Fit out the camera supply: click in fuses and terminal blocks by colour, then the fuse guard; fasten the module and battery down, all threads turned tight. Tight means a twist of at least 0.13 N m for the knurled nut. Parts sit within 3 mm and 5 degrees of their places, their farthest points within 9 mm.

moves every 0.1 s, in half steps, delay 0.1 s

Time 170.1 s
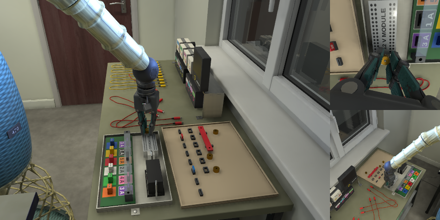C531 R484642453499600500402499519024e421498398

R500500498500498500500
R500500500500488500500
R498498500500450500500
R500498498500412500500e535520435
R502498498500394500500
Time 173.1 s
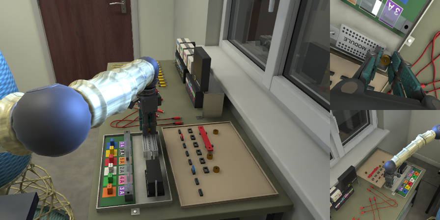C531 R484641453499600500457500590025e456557339

R500502500500420500475
R500500500500462500500
R500498500500490500500
hold
R500498500500524500500e500498500
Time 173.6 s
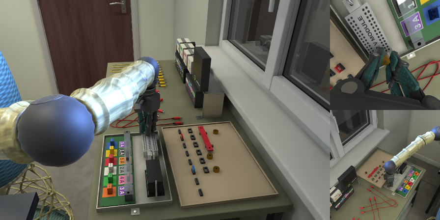C531 R484642453499600500421499561016e457562338

R500498500500564500500
R498498500500594500500e495476505
R498498500498604500500
R498498500498606500500e492466510
R498498500498606500500e492468510
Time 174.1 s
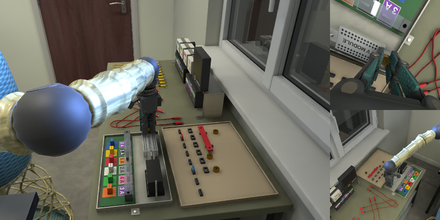C531 R484642453499600500479500598016e456557339

R498498500498606500500e492468512
R498498500498606500500
R498498500498606500500e491462516
R498498500498606502500
R498498498498606502500e489462518
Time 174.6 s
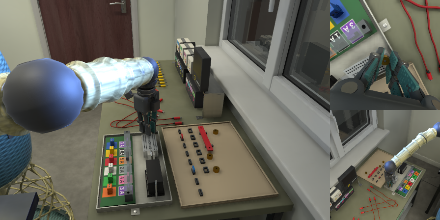C531 R484642453500600500571500571016e454548342

R498498498498606502500
R498498498498604502500e486456523
R498498500498608502500e484456525
R498498500498610502500
R498498500498610502500e482452534
